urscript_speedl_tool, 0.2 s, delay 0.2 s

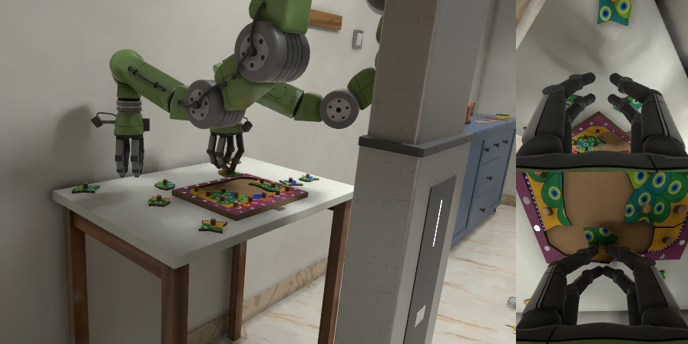R -73 298 1174, 0 100 1, -67 1 -74, 7, tips 19 -11 147, 18 12 147, -18 7 146, -18 -5 146. L -308 299 1065, 2 100 0, -10 1 99, 20, tips 18 18 147, 18 -18 147, -18 -18 147, -18 18 147. Base. Camera 363, 2 26 97, 100 -7 0

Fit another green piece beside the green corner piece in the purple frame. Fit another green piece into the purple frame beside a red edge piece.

speedl(in_tool([-0.006, 0.110, 0.057, 0.00, 0.01, -0.26]), a=5) # right
rq_move(255) # right
set_thumb([0.000, 0.000, 0.000]) # right
set_index([0.000, 0.000, 0.000]) # right
set_middle([0.000, 0.000, 0.000]) # right
set_ring([0.000, 0.000, 0.000]) # right
speedl(in_tool([0.147, 0.028, 0.051, 0.00, -0.04, -0.16]), a=5) # left
rq_move(215) # left
set_thumb([0.000, 0.000, 0.000]) # left
set_index([0.000, 0.000, 0.000]) # left
set_middle([0.000, 0.000, 0.000]) # left
set_ring([0.000, 0.000, 0.000]) # left
set_base([0.000, 0.000, 0.00])
